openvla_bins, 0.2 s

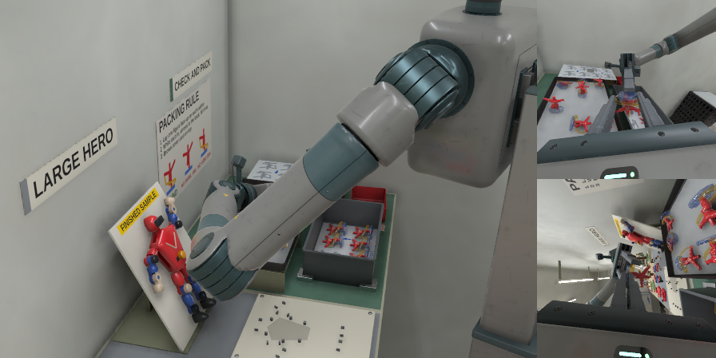R 65 15 1608, -56 28 -77, 18 96 22, 4. L 48 33 1596, 59 -5 80, 79 -13 -59, 48. Base. Camera 907, 2 -91 -41

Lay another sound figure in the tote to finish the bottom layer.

128 128 128 128 129 128 32 128 128 128 128 128 128 88 128 128 128
